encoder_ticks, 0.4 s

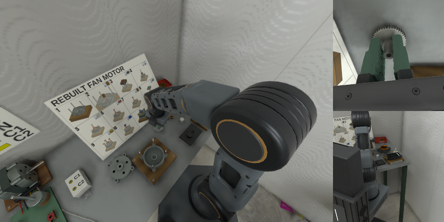R joints -39 6 123 0 50 68, 338 222 28, 0 1 -100, -50 -87 -1, 15. Torso joints 350. Base. Camera 15 169 551, 62 2 -79, 4 -100 0
1609,2119,3447,2050,2621,2827,15,350,0,0,2048

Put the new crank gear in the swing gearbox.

1611,2109,3444,2050,2634,2828,10,350,0,0,2048
